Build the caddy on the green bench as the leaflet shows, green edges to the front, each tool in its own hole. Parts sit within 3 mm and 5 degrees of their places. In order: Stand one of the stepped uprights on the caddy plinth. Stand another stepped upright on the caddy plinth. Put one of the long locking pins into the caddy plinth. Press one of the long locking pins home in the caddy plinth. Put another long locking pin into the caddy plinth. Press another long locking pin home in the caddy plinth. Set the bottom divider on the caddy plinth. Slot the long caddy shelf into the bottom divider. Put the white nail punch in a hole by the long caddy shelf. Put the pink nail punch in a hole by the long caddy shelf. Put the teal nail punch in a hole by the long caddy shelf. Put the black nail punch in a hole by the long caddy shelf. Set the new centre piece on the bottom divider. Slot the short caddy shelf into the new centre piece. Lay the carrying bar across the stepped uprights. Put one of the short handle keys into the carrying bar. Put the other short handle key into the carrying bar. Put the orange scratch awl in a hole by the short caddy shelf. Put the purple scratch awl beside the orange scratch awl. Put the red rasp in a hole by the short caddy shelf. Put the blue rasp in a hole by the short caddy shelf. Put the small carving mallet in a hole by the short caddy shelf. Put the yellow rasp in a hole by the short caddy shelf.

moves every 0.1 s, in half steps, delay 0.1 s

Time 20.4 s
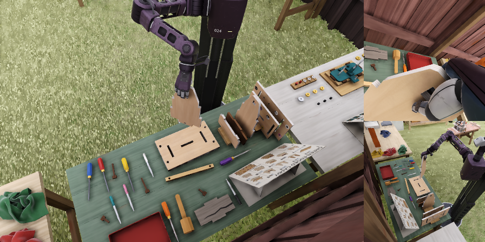C561 R500712396503600498468499405006t512527604i517546606m503545605r489542602l477541592e458658465

R455572460499540502500
R455576460499540502500
R456580458497538501500
R461584453498538499500
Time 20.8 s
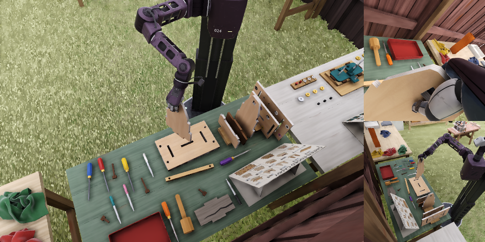C561 R490728387502600498443499418006t512527604i517546606m503545605r489542602l477541592e462666458

R476590450498534499500
R489590450498528499500
R501582467497516501500
R503566486
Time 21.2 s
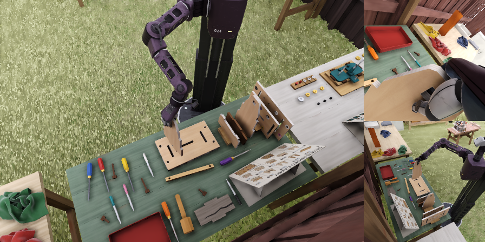C561 R485746377502600497427499432006t512527604i517546606m503545605r489542602l477541592e471678450

R503536499497502501500
R503510504
hold
hold
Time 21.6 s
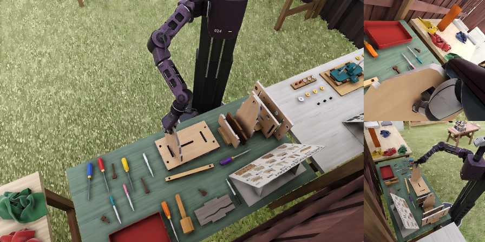C561 R485753376502600496425498433006t512527604i517546606m503545605r489542602l477541592e473681449

hold
hold
hold
hold
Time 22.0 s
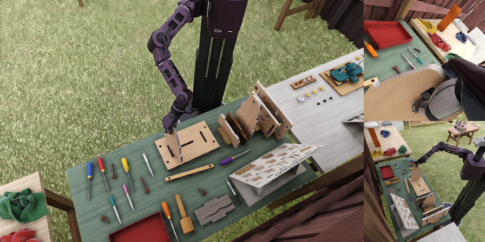C561 R485753376502600496426498433006t512527604i517546606m503545605r489542602l477541592e473681449

R503494504
hold
hold
hold
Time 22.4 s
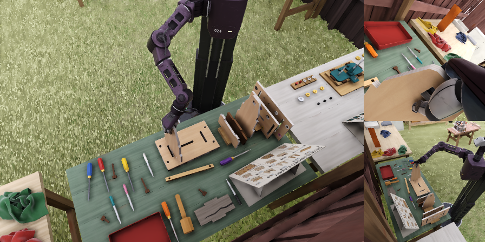C561 R485753376502600495426498433006t512527604i517546606m503545605r489542602l477541592e473681449

R493502501502504501500
R484504501502506501500
R487504500
R495498502499502502500
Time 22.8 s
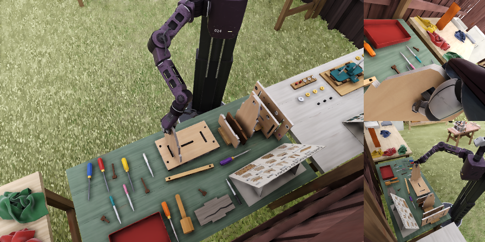C561 R483754376501600496424499435006t512527604i517546606m503544605r489542602l477541592e473682449

Rt502535482i498476486m501492495r501495498
hold
hold
Ri498477487m500493497l501498499
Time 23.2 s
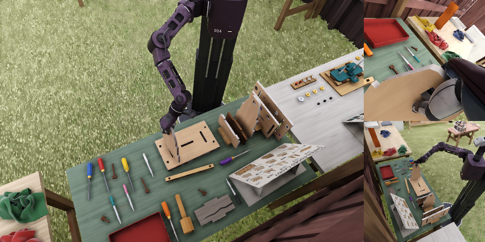C561 R483754376501600496424498436006t512526604i518545606m504544605r489542602l477541592e473682449

R502498501500502500500
R502500501
R501500503500504500500
R501500503
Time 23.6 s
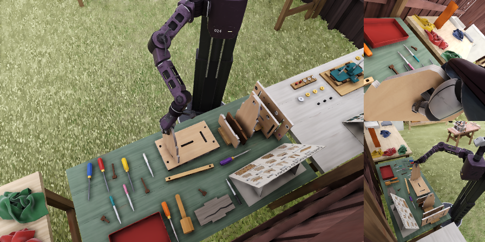C561 R482754375501600496423498436006t512526604i518545606m504544605r489542602l477541592e473682448

R501500503500502500500
R501502503
R503506504
R503508504
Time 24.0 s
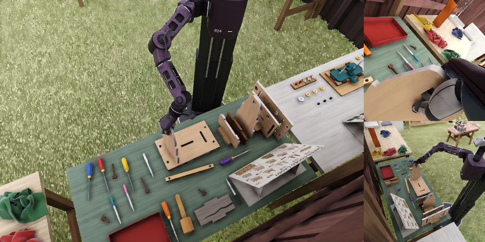C561 R482755375501600496422498437006t512526604i518545606m504544605r489542602l477540592e474682448

R504512502
R502516501
R500498500t503535482m500493496
R498498504
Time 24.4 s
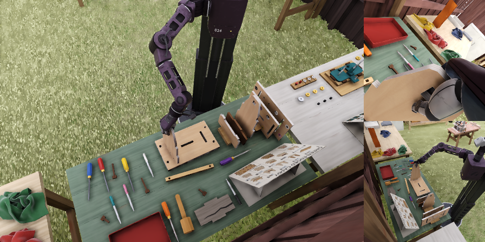C561 R483755375501600496422498437006t512526604i518545606m504544605r489542602l477540591e474683448

hold
hold
Rl499500500
hold
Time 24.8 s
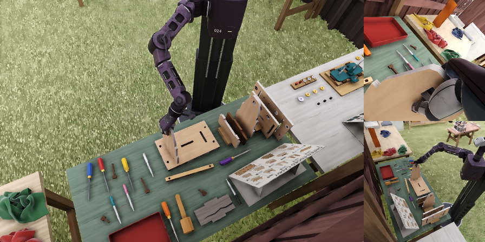C561 R482755375501600496422498437006t513526604i518545606m505544605r489542602l477540592e473683448

hold
R501496503
R501492503
Rl501500500
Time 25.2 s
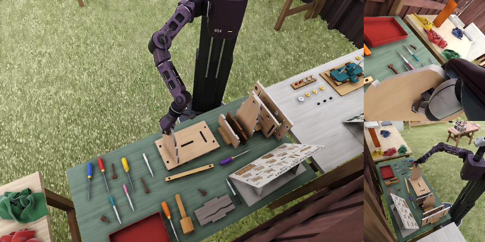C561 R482754376501600496422498437006t513526604i518545606m505544605r489542602l476541592e473682448

hold
hold
R502494505500504500500
R501492507500508500500
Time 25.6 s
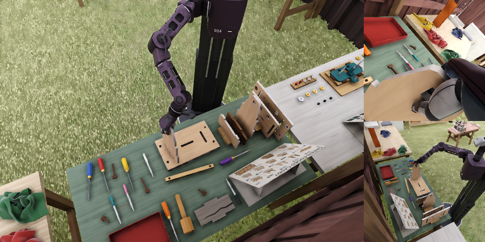C561 R482754376501600496422498438006t513526604i518545606m505544605r489542602l477541592e473682448

R500492509500510500500l501499499
R502494510500508500500
R501494512500508500500
R499494511500508500500
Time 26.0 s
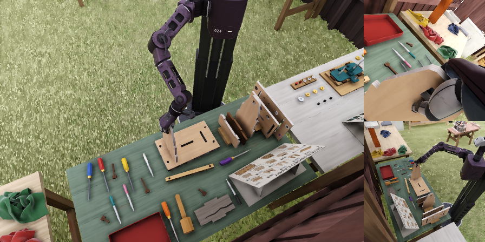C561 R481753377501600497418498443006t513526604i518545606m505544605r489542602l477541591e473682449

R501494507
hold
hold
hold
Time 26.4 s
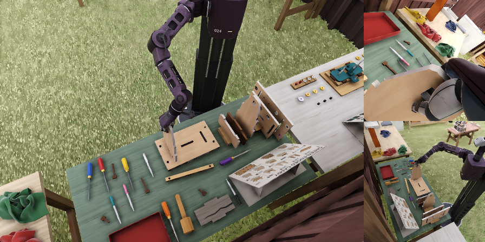C561 R481753378501600497417499445006t513526604i518545606m505544605r489542602l477541591e473681449

R504498502
R504502502
R504504502
R504506502t503536482r501494497
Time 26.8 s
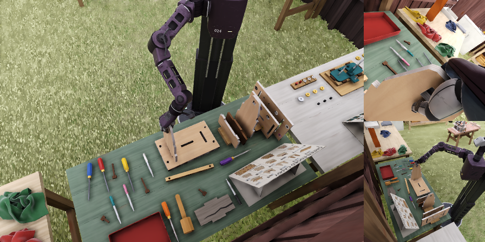C561 R481754378501600497417499445006t513526604i518545606m505544605r489542602l477541591e473682448

R504508502l499500500
R504508502
R503508504
R503508504498500499500
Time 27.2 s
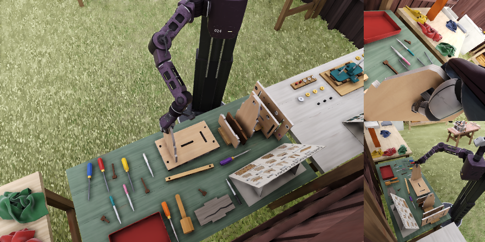C561 R481756378501600497417499445006t513526605i518545606m505544605r489542602l476541591e474683448

R501510503
R502510501l501499500
R502508501
R504508502
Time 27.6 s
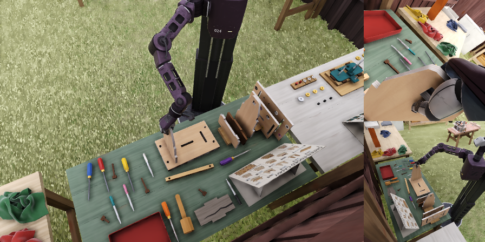C561 R481759377501600496417499445006t513526605i518545606m505544605r489542602l476540591e474685448

R501508503
R501510503
R501506503500500500500
hold
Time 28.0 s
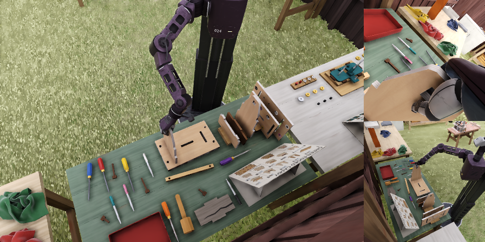C561 R481761378501600496417499445006t513526605i518545606m505544605r489542602l477540591e475686448

hold
R502502501t502528488i499482491m500494497r501496498
Rt501510497i500494498m500498499r500499499
Rt500499500i500501500m500501500r500501500l500501500
Rt500497500i500503500m500503500r500503500l499503500
Rt500496500i500505500m500505500r500504500l499505500
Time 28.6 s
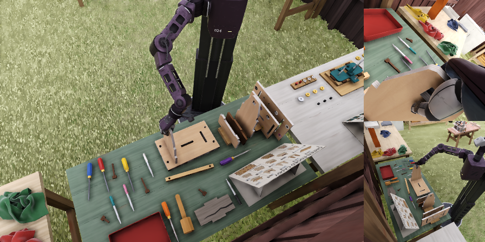C561 R481761377501600496417499445009t513524605i518547606m505545605r489543602l477541591e475686448

Rt500487499i500520500m500516500r500520500l500522500
R503498504i500519499m499518500r500522500l500522501
Rt500493500i500512499
Rr501507500l501509500
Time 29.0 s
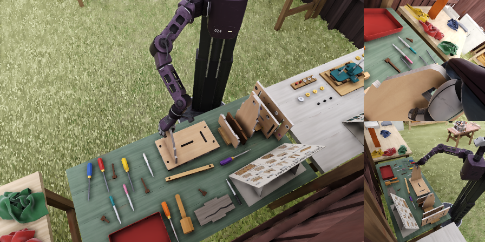C561 R481761377501600496417499445038t513513604i517565605m504562605r489562602l476562592e475686448

hold
Rt500501500
hold
R504494502
R504472502
